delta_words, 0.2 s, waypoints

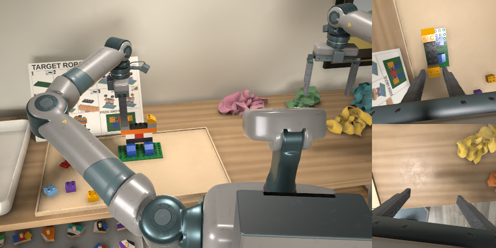R 482 599 1204, 0 100 0, 100 0 -4, 128. L -213 711 1204, 0 100 0, 17 0 -99, 46. Base. Camera 859, 0 52 86, 100 -1 0

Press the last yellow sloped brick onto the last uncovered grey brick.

R right 0 tipaway 0 L up 18 near 1 cw 1 B500500500
